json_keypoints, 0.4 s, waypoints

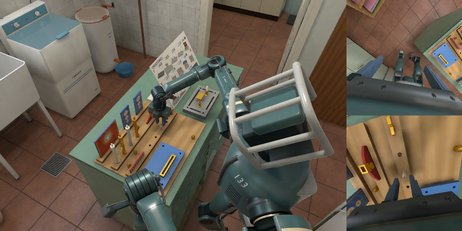R 360 -470 88, 0 0 -100, -86 51 0, 28. L 391 145 400, 0 0 -100, 0 -100 0, 110. Base. Camera 331 391 1108, -3 -66 -75, -100 5 -1
{"right": {"points": [360.0, -469.6, 208.1, 380.2, -482.2, 88.2, 339.2, -457.9, 88.1]}, "left": {"points": [390.9, 144.8, 520.2, 391.1, 79.7, 400.3, 390.9, 209.7, 400.2]}, "base": [0.0, 0.0, 0.000]}

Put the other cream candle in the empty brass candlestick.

{"right": {"points": [359.4, -469.9, 170.0, 379.7, -482.6, 50.0, 338.7, -458.2, 50.0]}}
